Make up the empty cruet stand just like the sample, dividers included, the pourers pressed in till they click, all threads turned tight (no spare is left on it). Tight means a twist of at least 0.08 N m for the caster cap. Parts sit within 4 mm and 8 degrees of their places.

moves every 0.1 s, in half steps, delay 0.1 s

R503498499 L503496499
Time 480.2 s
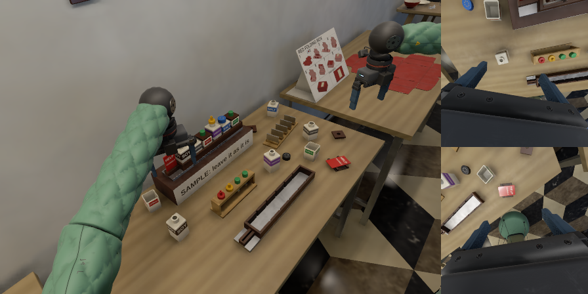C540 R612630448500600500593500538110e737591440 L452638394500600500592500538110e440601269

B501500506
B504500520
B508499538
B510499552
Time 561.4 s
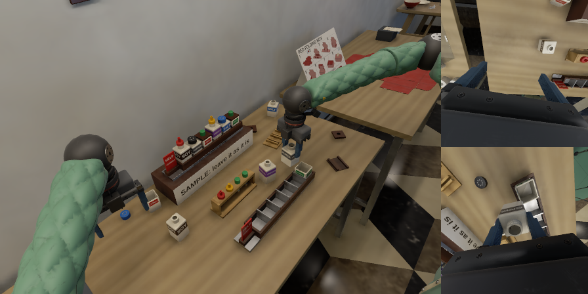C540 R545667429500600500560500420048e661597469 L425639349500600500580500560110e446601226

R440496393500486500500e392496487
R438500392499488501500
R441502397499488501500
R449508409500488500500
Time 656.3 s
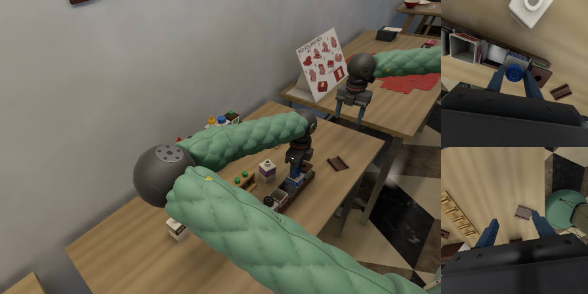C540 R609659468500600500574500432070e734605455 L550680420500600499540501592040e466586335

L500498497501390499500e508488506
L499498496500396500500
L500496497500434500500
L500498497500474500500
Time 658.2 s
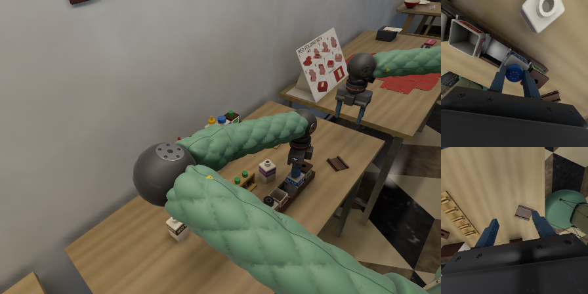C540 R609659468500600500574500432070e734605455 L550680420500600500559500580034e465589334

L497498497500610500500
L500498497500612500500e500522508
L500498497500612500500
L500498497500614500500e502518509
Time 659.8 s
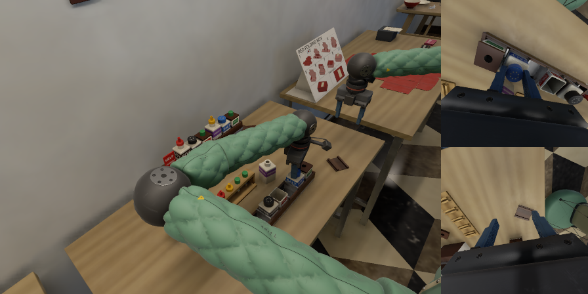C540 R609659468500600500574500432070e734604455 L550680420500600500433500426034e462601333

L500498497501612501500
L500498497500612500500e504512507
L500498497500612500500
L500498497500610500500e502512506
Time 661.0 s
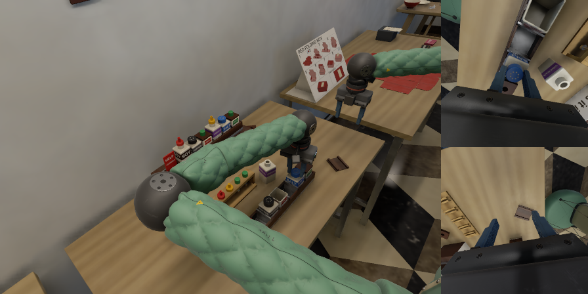C540 R609659468500600500574500432070e734605455 L550680420500600500416500554040e461604333

hold
L500496497501494501500
L500496497501456501500
L500496497500414500500e501500504
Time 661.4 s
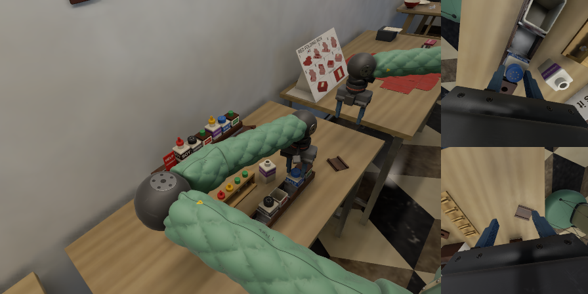C540 R609659468500600500574500432070e735605455 L550680420500600500410500543040e461604333

L499498499500394500500
L499498499500388500500e507492507
L499498496500388500500
L500494497500390500500
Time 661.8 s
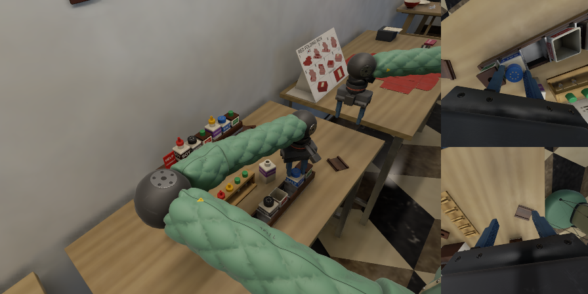C540 R609660468500600500574500432070e734605455 L550681420500600499406500466040e462602333

L500496497501390501500e504496507
L500498497501390501500
L500498497501390499500e505494506
L500500497501390499500
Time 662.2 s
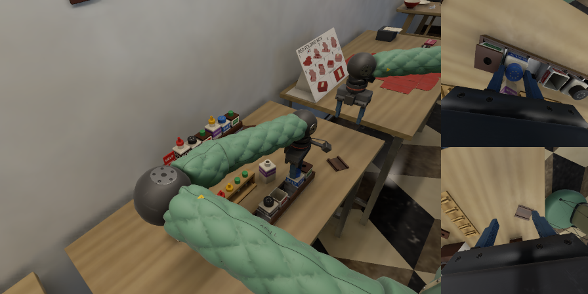C540 R609659468500600500574500432070e734604455 L550681420500600500459500409040e462600333

L499496499500388500500e508492509
L500496497500390500500
L500496497500388500500
L500498497500396500500e504500507
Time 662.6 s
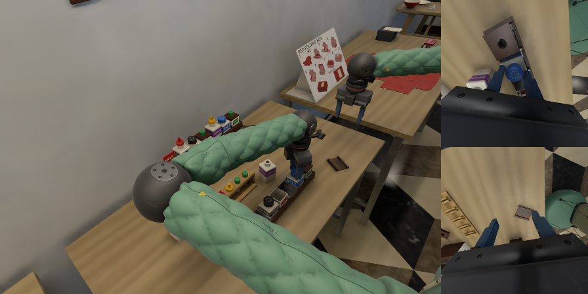C540 R609659468500600500574500432070e734605455 L550680420500600500537500407040e462597333

L499496499500432500500
hold
hold
L500498497500500500491
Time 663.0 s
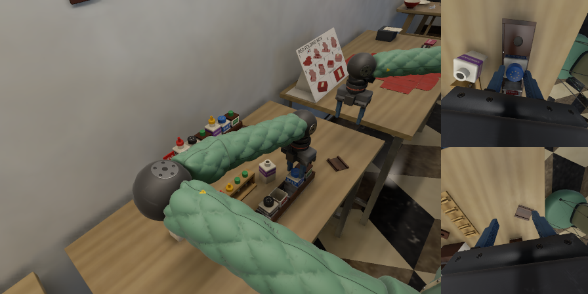C540 R609659468500600500574500432070e734604455 L550680420500600500562500422040e463596334

hold
hold
hold
hold
L500498497500500500496
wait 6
L500500497500544500500e504508507
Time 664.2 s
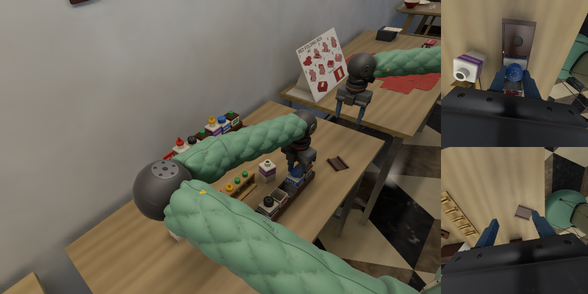C540 R609659468500600500574500432070e734604455 L550680420500600500563500422034e463596334

L500500497500588500500
L500500497500606500500
L500500497500608500500e500520506
L500500497500610500500
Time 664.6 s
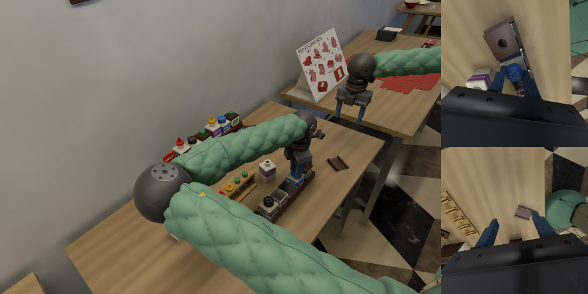C540 R609659468500600500574500432070e734605455 L550680420500600500499500400034e462598334

L500500497500610500500e498518504
L500500497500610500500
L499498496500608500500e501514504
L499498496500608500500
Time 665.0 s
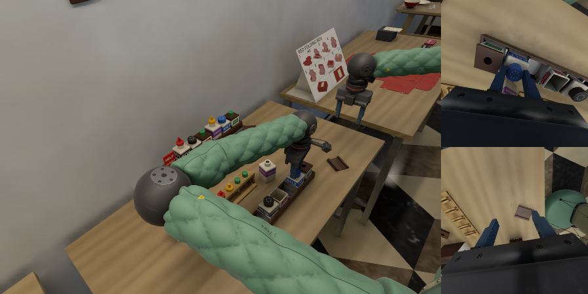C540 R609660468500600500574500432070e734605455 L550681420500600500422500437034e462600333

L500498497500606500500e500518506
L499498496499608501500
L497498497499608501500e500516506
L497498497500608500500e502514506
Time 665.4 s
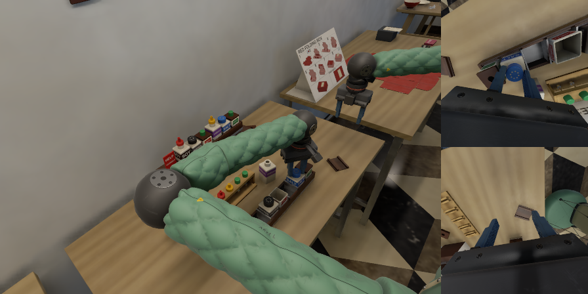C540 R609659468500600500574500432070e734604455 L551681420500600500400500500035e461603333

L497498497500602500500
L497498497501566501500
hold
hold
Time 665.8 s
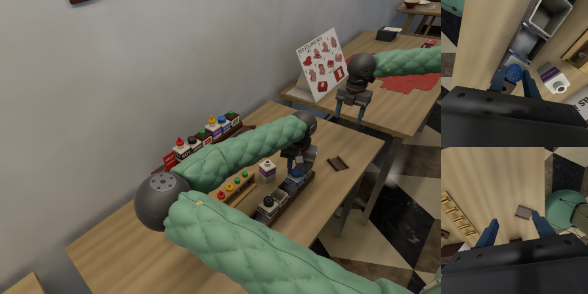C540 R609659468500600500574500432070e734604455 L551681420500600500412500547035e461604333

hold
L499498499500500500510
L499498499500500500506
hold
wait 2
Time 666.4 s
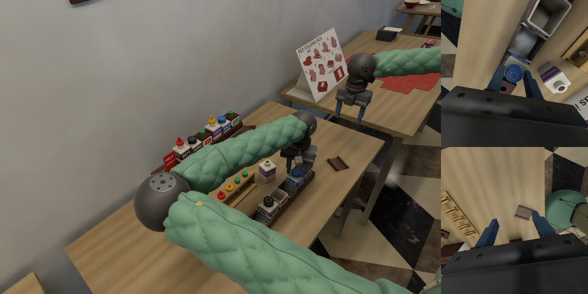C540 R609659468500600500574500432070e734604455 L550681420500600500412500547040e461604333

hold
L500488497
L500472497
L492458494500498500500e503478497
L481452490500494500500
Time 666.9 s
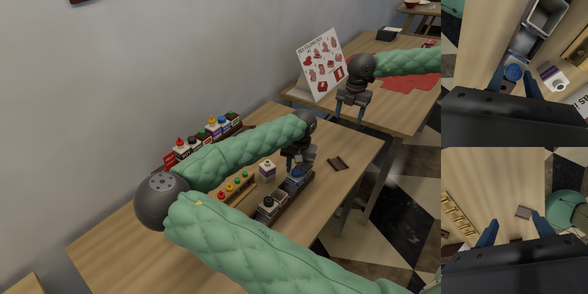C540 R609659468500600500574500432070e735605455 L550676420500600500411500546040e461601332

L457454482500484500529
L428460470500474500500
L403468460500466500500e459492421
L394474456500462500500e458492411
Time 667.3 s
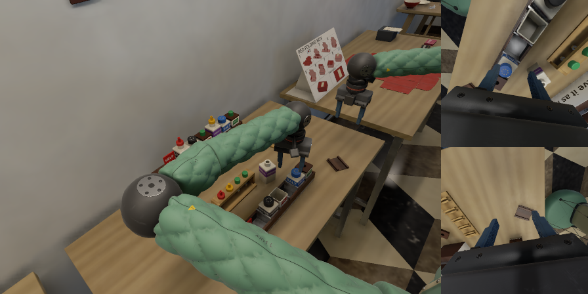C540 R609659468500600500574500432070e734605455 L539669416500600500406500534069e455597319

L392480454500460500500e463502413
L388484455500458500500e466506410
L389486457500460500500e470506412
L391490455499460501500e475508418
